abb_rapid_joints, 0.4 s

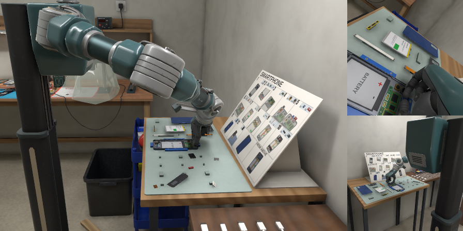R joints 76 40 -108 93 111 -36 -52, 477 -33 856, -5 2 -100, 6 100 2, 0, tips 17 35 106, 19 54 108, 7 45 64, -10 42 58, -22 42 52. Torso joints 765. Base. Camera 308 -979 1306, 9 94 -33, 100 -8 2
MoveAbsJ [76.0,40.1,-107.7,92.8,111.3,-36.2,-51.7], vmax, fine, tool0;
g_MoveTo 0.0;
Set_thumb [17.5,35.2,106.0];
Set_index [19.1,54.0,108.0];
Set_middle [6.6,44.6,64.3];
Set_ring [-10.5,41.5,57.6];
Set_little [-21.8,41.6,52.1];
Set_torso [765.0];
Set_base [0.0,0.0,0.0];

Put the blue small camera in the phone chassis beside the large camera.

g_MoveTo 3.7;
Set_thumb [17.4,31.6,106.0];
Set_index [19.1,57.8,108.0];
Set_middle [6.6,44.7,64.4];
Set_ring [-10.6,41.7,57.5];
Set_little [-21.2,40.7,52.6];
